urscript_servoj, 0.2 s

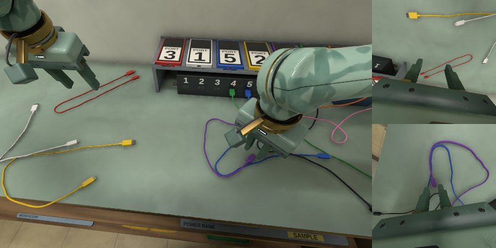R joints 121 35 -106 128 122 -97 161, 421 -132 879, 8 -7 -99, 66 75 0, 21. L joints 115 63 -84 120 126 -113 94, 503 282 971, 26 0 -97, 0 100 0, 55. Torso joints 203. Base. Head 6 52. Camera 204 8 1228, 62 6 -78, 10 -100 0
servoj([2.1192, 0.6107, -1.8584, 2.2255, 2.1213, -1.6862, 2.8135]) # right
rq_move(206) # right
servoj([2.0106, 1.0990, -1.4681, 2.0887, 2.2038, -1.9750, 1.6390]) # left
rq_move(128) # left
set_torso([0.203])
set_base([0.000, 0.000, 0.0000])
set_head([0.0978, 0.9001])

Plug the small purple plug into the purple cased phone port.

servoj([2.0861, 0.6431, -1.8693, 2.2060, 2.0818, -1.6835, 2.7696]) # right
set_base([0.000, 0.000, 0.0004])
set_head([0.1008, 0.9012])
